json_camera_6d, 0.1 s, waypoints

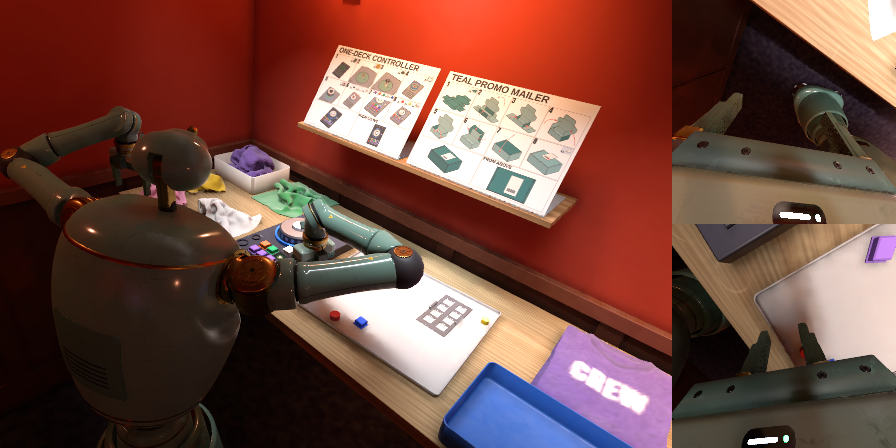R -72 158 1211, -12 86 49, 80 -21 56, 40. L -639 -116 1343, -11 86 49, 90 30 -31, 110. Base. Camera 826, 11 -86 -49
{"right": {"position": [-0.072, 0.158, 1.211], "rotation": [-0.588, -0.462, 0.664, 0.800, -0.213, 0.561], "gripper": 0.040}, "left": {"position": [-0.639, -0.116, 1.343], "rotation": [0.417, -0.405, 0.814, 0.902, 0.297, -0.314], "gripper": 0.110}, "base": [0.000, 0.000, 0.000]}

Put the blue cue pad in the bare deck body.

{"right": {"position": [-0.001, 0.183, 1.191], "rotation": [-0.643, -0.434, 0.631, 0.759, -0.246, 0.603], "gripper": 0.040}, "left": {"position": [-0.639, -0.116, 1.343], "rotation": [0.417, -0.407, 0.813, 0.902, 0.293, -0.316], "gripper": 0.110}, "base": [0.000, 0.000, -0.001]}
